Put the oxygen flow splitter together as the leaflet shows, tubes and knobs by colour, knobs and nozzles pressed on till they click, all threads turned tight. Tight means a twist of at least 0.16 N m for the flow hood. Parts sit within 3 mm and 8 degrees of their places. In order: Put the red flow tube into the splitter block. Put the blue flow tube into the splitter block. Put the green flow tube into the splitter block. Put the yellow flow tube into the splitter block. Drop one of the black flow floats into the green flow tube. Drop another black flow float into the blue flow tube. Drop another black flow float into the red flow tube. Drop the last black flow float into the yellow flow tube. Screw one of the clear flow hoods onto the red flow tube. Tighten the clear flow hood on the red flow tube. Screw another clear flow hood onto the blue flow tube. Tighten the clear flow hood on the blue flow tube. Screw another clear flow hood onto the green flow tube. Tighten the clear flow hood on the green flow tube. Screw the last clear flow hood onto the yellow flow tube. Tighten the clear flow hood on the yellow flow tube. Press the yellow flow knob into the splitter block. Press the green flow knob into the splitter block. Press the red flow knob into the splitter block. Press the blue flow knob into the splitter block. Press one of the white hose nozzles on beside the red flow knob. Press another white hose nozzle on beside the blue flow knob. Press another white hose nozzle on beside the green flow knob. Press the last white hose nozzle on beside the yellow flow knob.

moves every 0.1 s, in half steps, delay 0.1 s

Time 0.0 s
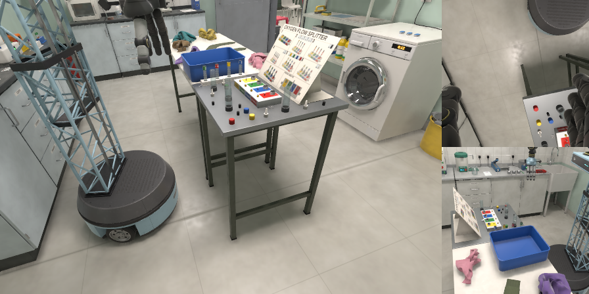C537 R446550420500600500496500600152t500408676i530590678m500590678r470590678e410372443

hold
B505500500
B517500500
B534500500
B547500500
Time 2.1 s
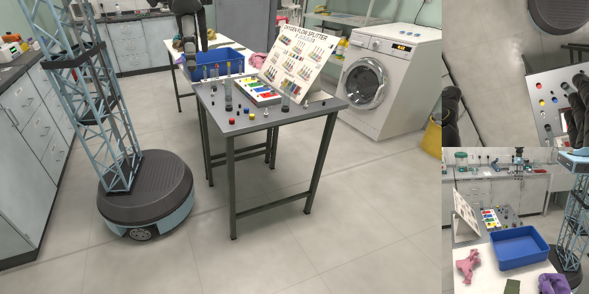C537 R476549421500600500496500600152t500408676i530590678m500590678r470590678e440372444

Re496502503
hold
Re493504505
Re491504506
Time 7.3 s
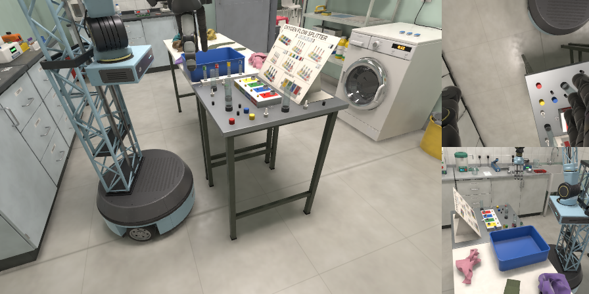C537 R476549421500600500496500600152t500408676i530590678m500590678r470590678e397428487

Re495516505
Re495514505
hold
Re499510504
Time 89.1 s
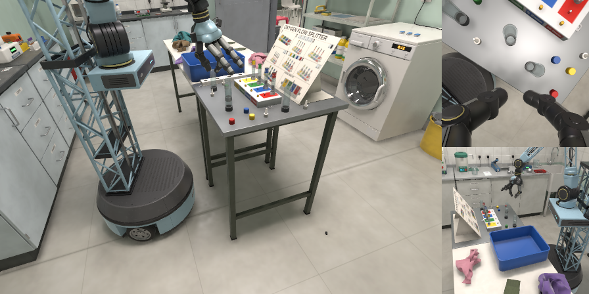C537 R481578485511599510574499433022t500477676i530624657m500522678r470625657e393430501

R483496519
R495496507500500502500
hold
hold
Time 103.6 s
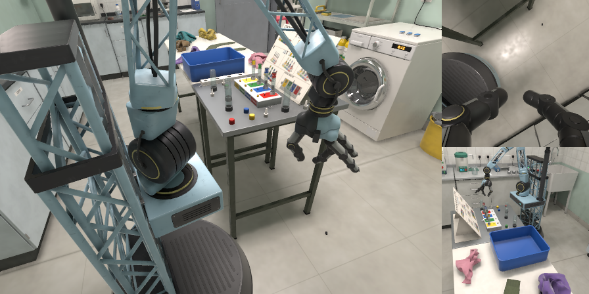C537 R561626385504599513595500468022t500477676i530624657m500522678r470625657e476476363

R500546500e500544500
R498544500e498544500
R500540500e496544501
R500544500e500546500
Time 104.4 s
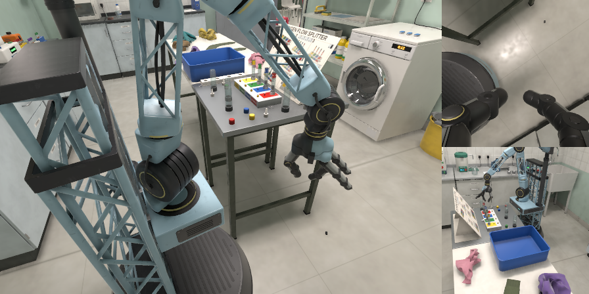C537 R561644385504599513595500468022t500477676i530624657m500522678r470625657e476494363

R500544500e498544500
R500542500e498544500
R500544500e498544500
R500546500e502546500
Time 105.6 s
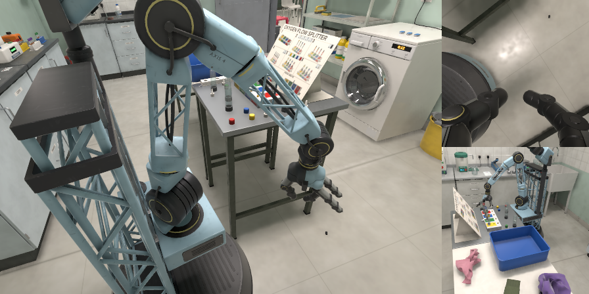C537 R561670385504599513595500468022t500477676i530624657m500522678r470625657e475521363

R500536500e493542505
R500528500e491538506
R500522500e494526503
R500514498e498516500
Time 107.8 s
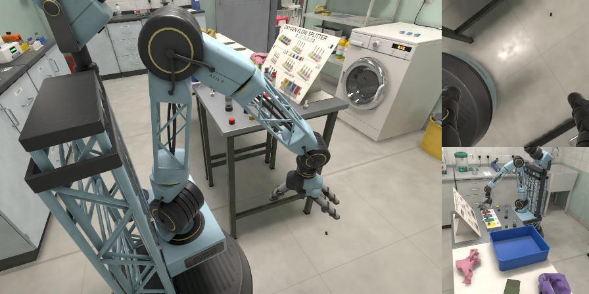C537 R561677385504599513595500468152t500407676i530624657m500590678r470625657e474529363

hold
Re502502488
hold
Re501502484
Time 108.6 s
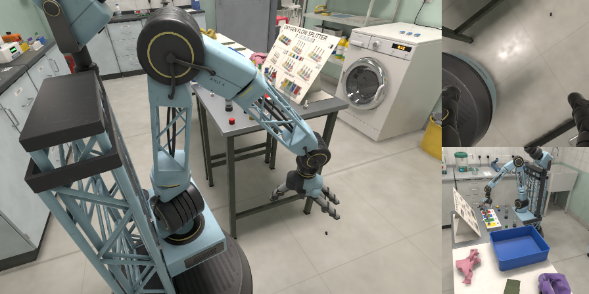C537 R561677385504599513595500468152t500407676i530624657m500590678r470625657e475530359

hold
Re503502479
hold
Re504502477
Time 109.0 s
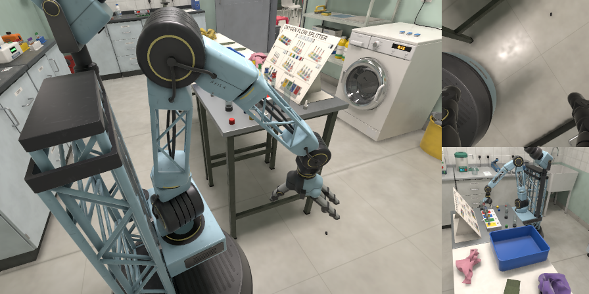C537 R561677385504599513595500468152t500407676i530624657m500590678r470625657e475530355

Re504504475
Re504504473
Re504504475
Re504504473
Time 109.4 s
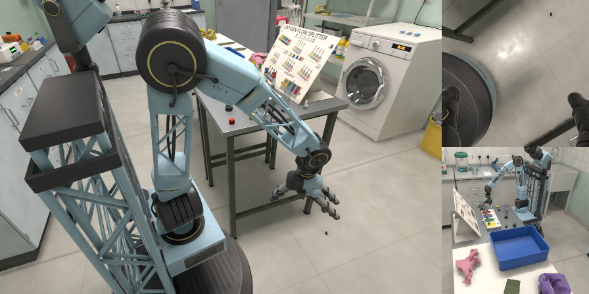C537 R561677385504599513595500468152t500407676i530624657m500590678r470625657e476531350

Re505506471
Re505506471
Re505508469
Re507508466
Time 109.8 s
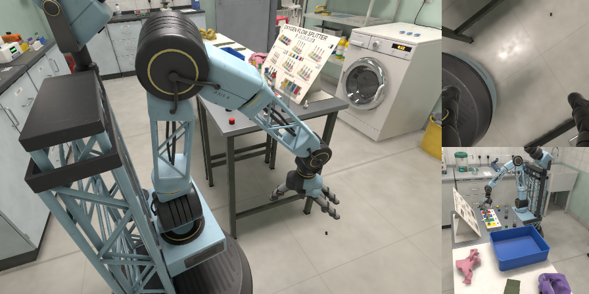C537 R561677385504599513595500468152t500407676i530624657m500590678r470625657e477532344

Re507508466
Re508510464
Re508512464
Re508512462
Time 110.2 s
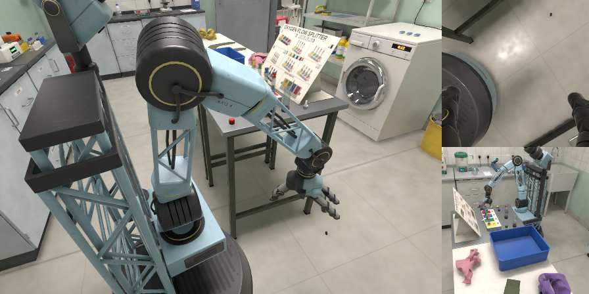C537 R561677385504599513595500468152t500407676i530624657m500590678r470625657e478534337

Re508512464
Re510514462
Re510514462
Re510516462
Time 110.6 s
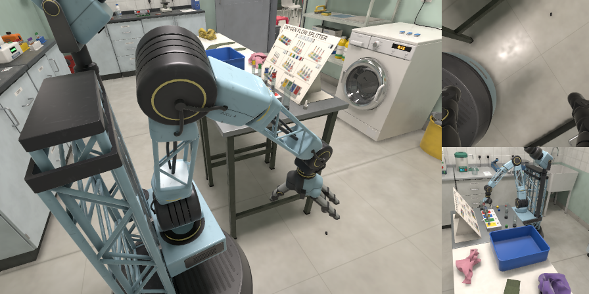C537 R561677385504599513595500468152t500407676i530624657m500590678r470625657e480536330

Re510516462
Re512518460
Re512518460
Re512520462
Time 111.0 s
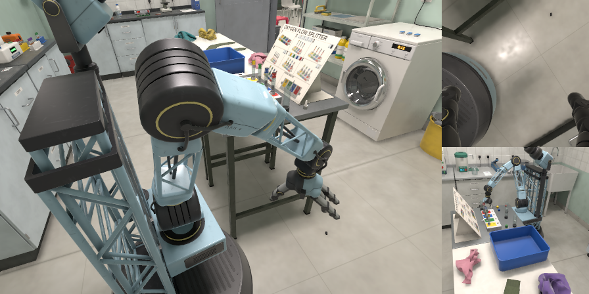C537 R561677385504599513595500468152t500407676i530624657m500590678r470625657e482540322

Re512520462
Re514522459
Re514524459
Re516526459
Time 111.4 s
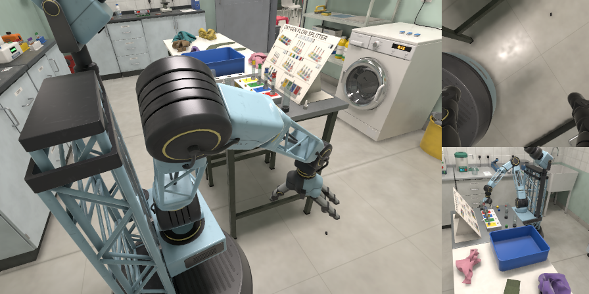C537 R561677385505599513595500468152t500407676i530624657m500590678r470625657e484544313

Re516526459
Re516526459
Re516528461
Re518530461
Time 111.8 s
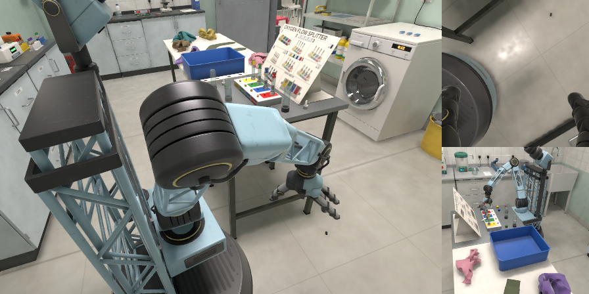C537 R561677385505599513595500468152t500407676i530624657m500590678r470625657e487550305

Re518532459
Re518534461
R498502500e518536461
Re520536460
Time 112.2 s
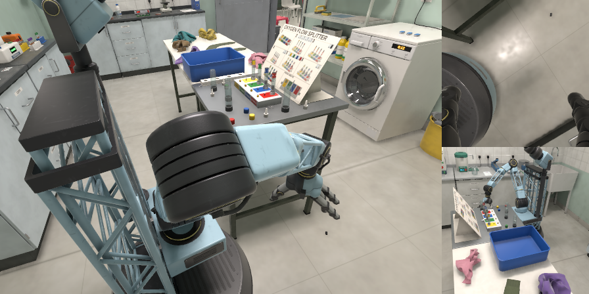C537 R561677385505599513595500468152t500407676i530624657m500590678r470625657e491556297

Re522538462
Re522540462
Re520542462
Re523542464
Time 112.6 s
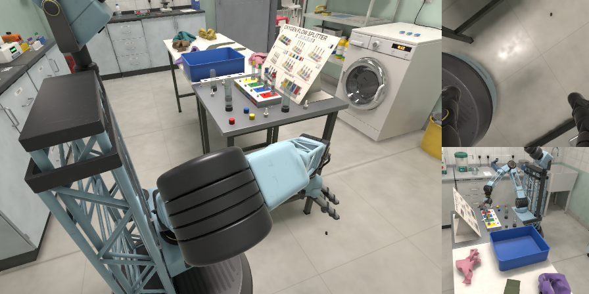C537 R561677385505599513595500468152t500407676i530624657m500590678r470625657e495564289

Re523544466
R500500500e525546466
Re525548468
Re525548470
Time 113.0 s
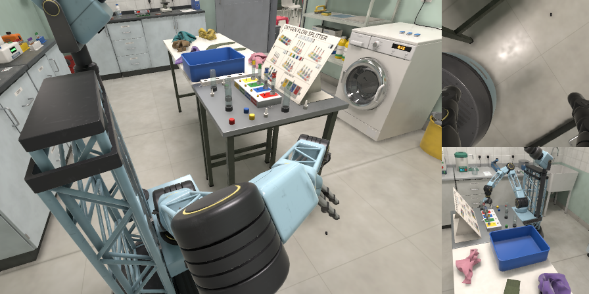C537 R561677385505599513595500468152t500407676i530624657m500590678r470625657e499574282

Re524550472
Re526552472
Re526552474
Re526552475
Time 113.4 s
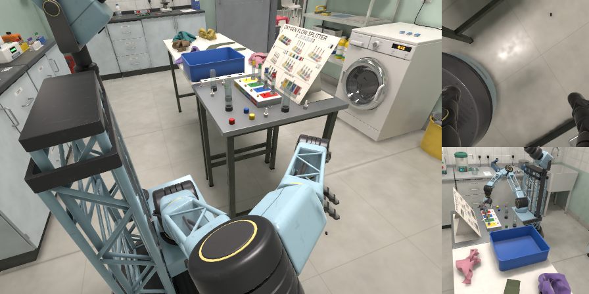C537 R561677385505599514595500468152t500407676i530624657m500590678r470625657e504584276

Re527554477
Re529556479
Re529558479
Re530558483
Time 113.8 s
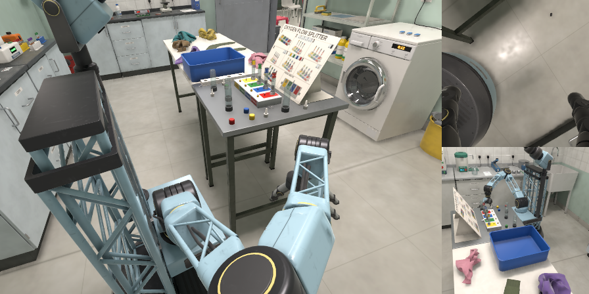C537 R561677385505599514595500468152t500407676i530624657m500590678r470625657e510595271

Re528558485
Re528558487
R502506502t500504500m500497500e527550494
R509516509498500502500t500507500m500494500e531530505
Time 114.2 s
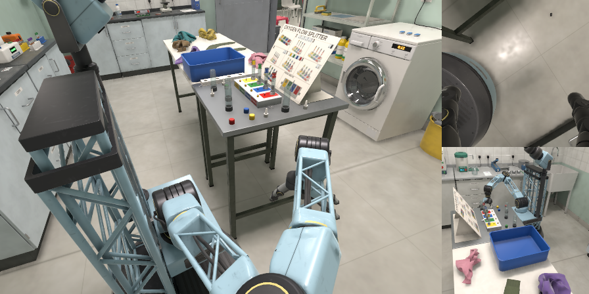C537 R561677385505599514595500468152t500408676i530624657m500589678r470625657e515607268

R521534519t500510500m500491500e537514516
R537554530496500501500t500510500m500490500e556512532
R551572540496500501500t500510500m500490500e571518541
R556582546496500501500t500508500m500490500e581528550
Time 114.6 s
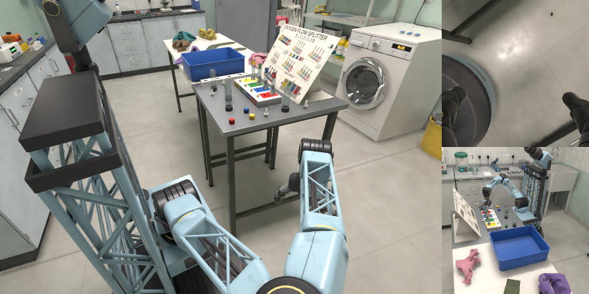C537 R568687391503599512595501468133t500420676i530624657m500577679r470625657e526611274

R558586545t500507500m500490500e579534552
R558588547498502498500t500506499m500489499e575538553
R560586547496502499500t500506499m500489499e574540557
R560586547t500507500m500489500e570544558
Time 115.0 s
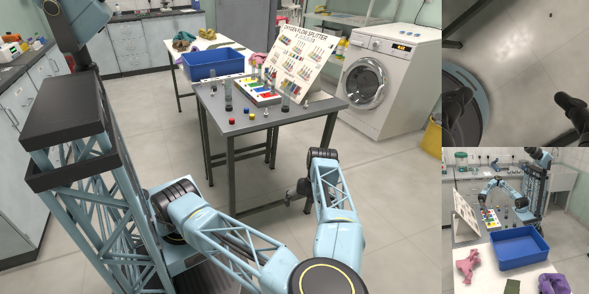C537 R580705400502600509594501467112t500428676i530624657m500564678r470625657e542618285

R560586547498500498500t500508500m500490500e566546558
R558588547498500498500t500509500m500489500e562548559
R558588547496500499500t500509500m500489500e561552561
R558588547t500509500m500488495e554554560
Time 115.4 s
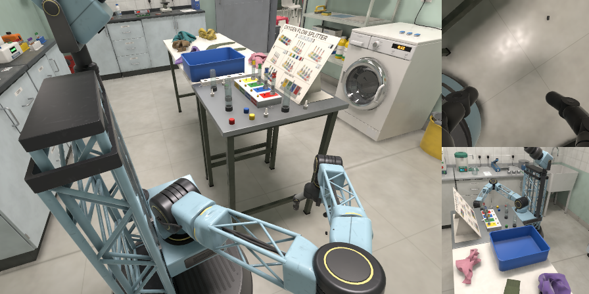C537 R590721408501600507595501467093t500436676i530624657m500553678r470625657e556629298

R560586547498502498500t500509500m500488489e551554563
R560588545498502498500t500509500m500489485e547556563
R558588545496500499500t500509500m500490487e546552570
R546574537t500509497m500491493e534524559
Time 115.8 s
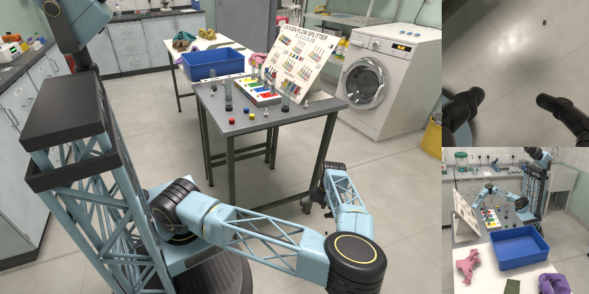C537 R602739418500600504594501467068t500445676i530624657m500536665r470625657e566640311

R526540522t500510492m500490497
Rt500511487m500494499
Rt500511484m500494499
Rt500510489m500495500
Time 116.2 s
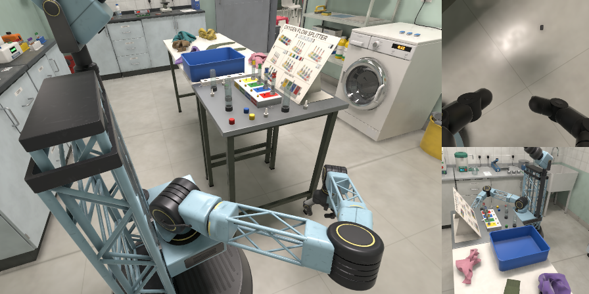C537 R607746422500600503594501467044t500459667i530624657m500527660r470625657e568641316

Rt500509494
Rt500507498m500498500
Rt500506500
Rt500505501
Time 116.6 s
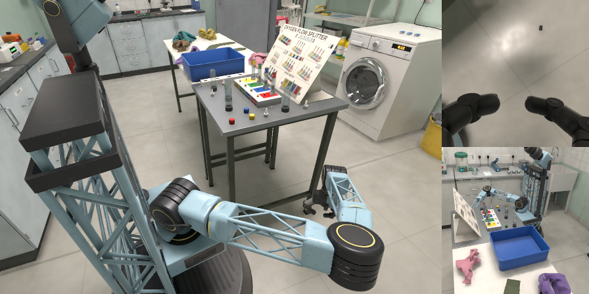C537 R607746422501600504594500467029t500470657i530624657m500523660r470625657e568640316

R500500498t500502500m500499499
Rt500502499i500498502m500496498r500497502
Rt500502500i500501500m500500501r500501500
Rt500501500m500499500r500501500
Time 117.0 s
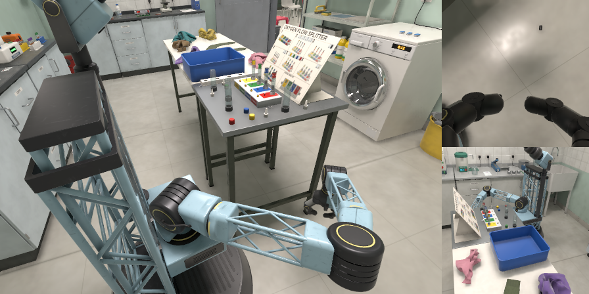C537 R607746421501600504594500467024t500473657i530624658m500521659r470623658e568640315

Rt500503499i500498501m500497499r500498502
Rt500502500i500500499m500501500r500499500
R500508500i500502498r500501499e500510500
R500524500m500503501e500526500
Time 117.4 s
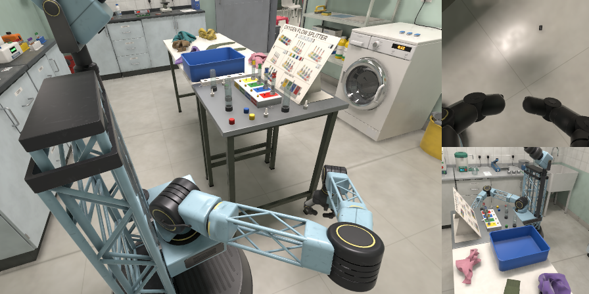C537 R607746421501600504594500467022t500475657i530620661m500520659r470620661e568641315

R500540500r500505496e500540500
R500544500i500505496r500504496e500544500
R500538500r500502498e500540500
R500524500i500502498e500526500
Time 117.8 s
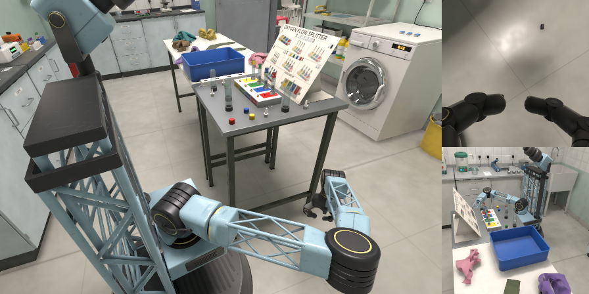C537 R607755421501600504594500467023t500475657i530624657m500522660r470625657e568649315

hold
hold
hold
hold
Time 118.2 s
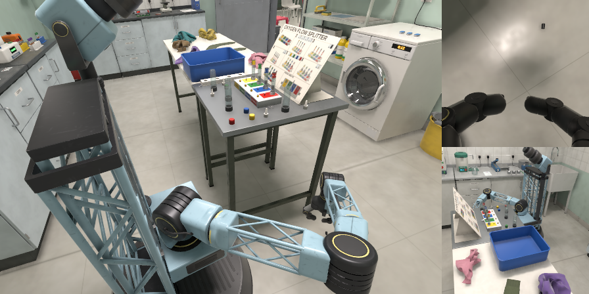C537 R607756421501600504594500467023t500475657i530625657m500522660r470625657e568650315

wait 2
R502500498500502500500
R501500496 B500500502
R501500496 B500500504
R501500496 B500500505
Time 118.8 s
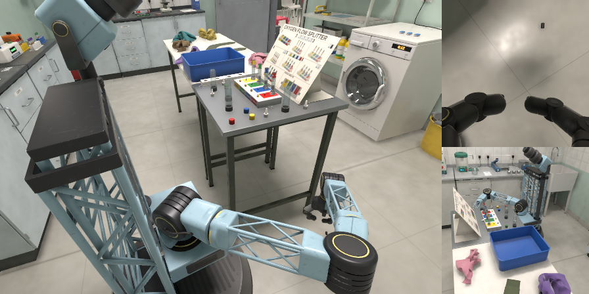C537 R607756422501600504594500467023t500475657i530625657m500522660r470625657e568650316

R503500493 B500500506
R504500489500502500500 B500500508
R504500487 B500500510
R506498485500504500500 B500500511
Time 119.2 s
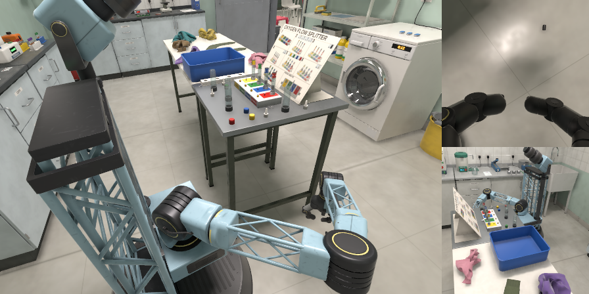C537 R606756423501600504595500468023t500475657i530625657m500522660r470625657e568650317

R507498481 B500500512
R508500476500504500500e491500481 B500500513
R510502472500504500500e491504479 B500500514
R511500470500506500500e490504477 B500500515
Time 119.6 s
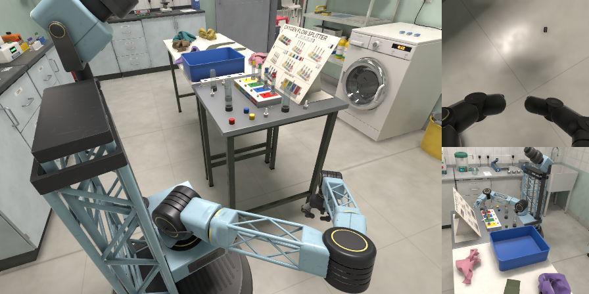C537 R606756424501600504595500469023t500475657i530625657m500522660r470625657e568650318

R511498470500506500500e491498479 B500500517
R513500468500506500500e491500479 B500500518
R512500464500506500500e488500474 B500500519
R516500459500506500500e488500474 B500500520
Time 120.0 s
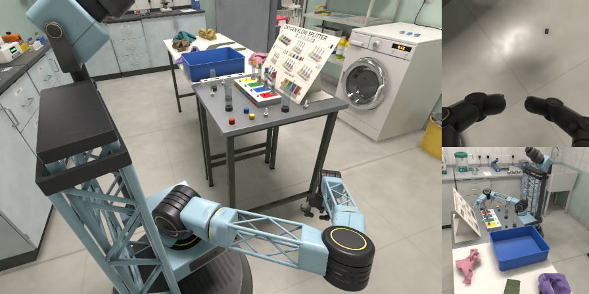C537 R605756426501600504595501469023t500475657i530625657m500522660r470625657e568650319

R515500457500508500500e485494470 B500500521
R517500457500508500500e488498474 B500500522
R517500453500508500500e484496466 B500500522
R518500450500508500500e484498466 B500500523
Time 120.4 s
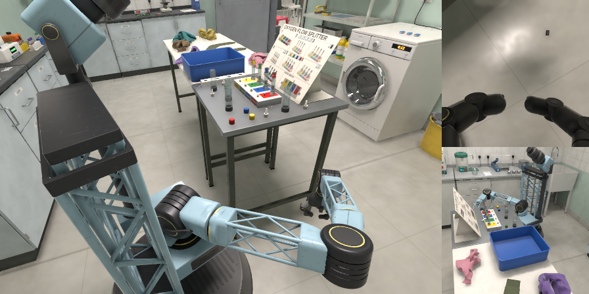C537 R605756427501600504595501470023t500475657i530625657m500522660r470625657e568649321

R518500448500508500500e485498468 B500500524
R518500448498510500500e484498466 B500500525
R520500446498510500500e484498466 B500500525
R522500446500510500500e481494460 B500500525
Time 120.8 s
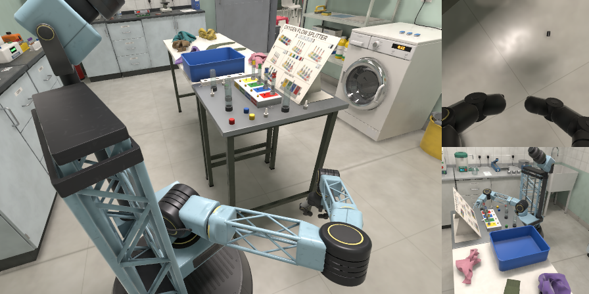C537 R604756428501600503595501470023t500475657i530625657m500522660r470625657e567649322

R521500444500510500500e481496460 B500500526
R521500442500510500500e481496460 B500500526
R523500442500510500500e481496460 B500500527
R523498440500510500500e481496460 B500500526
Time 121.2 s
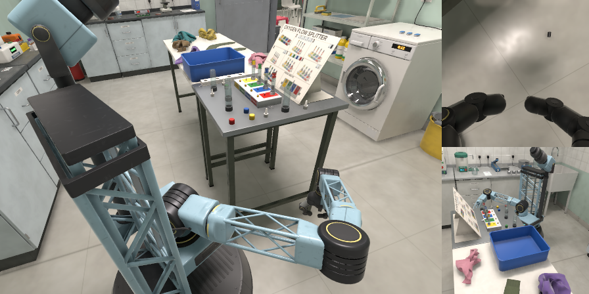C537 R604756428500600504596501471023t500475657i530625657m500522660r470625657e566648323

R523500440500510500500e481496460 B500500527
R523500440500510498500e481496460 B500500527
R523500442500510498500e481496460 B500500527
R523498440500510500500e481498460 B500500526
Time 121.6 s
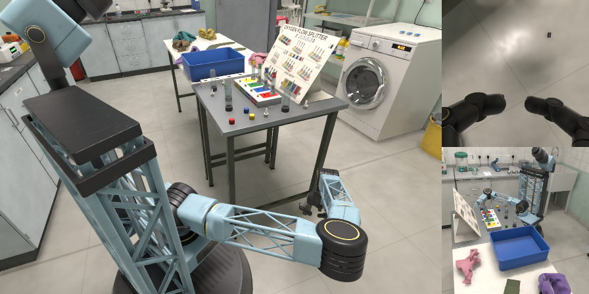C537 R604756429501600504596500471023t500475657i530625657m500522660r470625657e566647324

R525500439500510500500e481498460 B500500526
R525500439500512500500e481496460 B500500526
R523500442500510500500e481496460 B500500526
R521498442498510500500e481496460 B500500525
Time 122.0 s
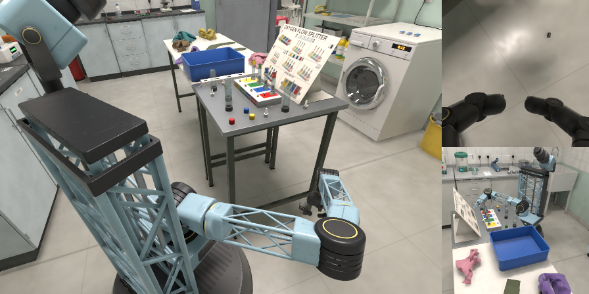C537 R604756428501600504596501471023t500475657i530625657m500522660r470625657e565646324

R521500442498510500500e481496460 B500500525
R521500444500510500500e481496460 B500500524
R521500444500510500500e481496460 B500500523
R521500444500510500500e481496460 B500500522
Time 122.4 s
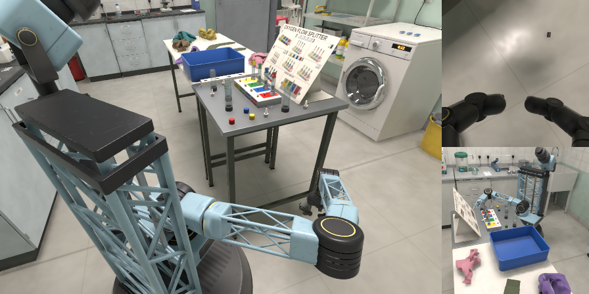C537 R604756428501600504596501471023t500475657i530625657m500522660r470625657e563646324

R522500446500510500500e484500466 B500500522
R520500448500510500500e484498466 B500500521
R516500451498508500500e484498466 B500500520
R518498450498508500500 B500500519
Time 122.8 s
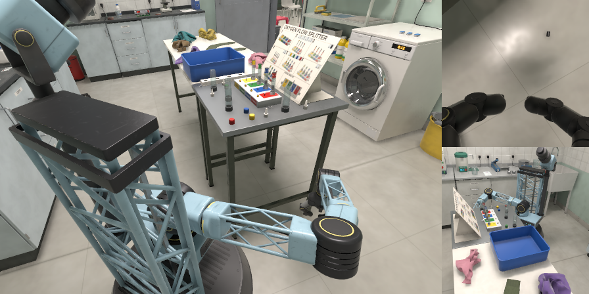C537 R604756427501600504595500470023t500475657i530625657m500522660r470625657e562645324

R517500455500508500500 B500500518
R517500457500508500500 B500500517
R515500457500506500500e488500474 B500500516
R516500461500506500500e487502472 B500500515
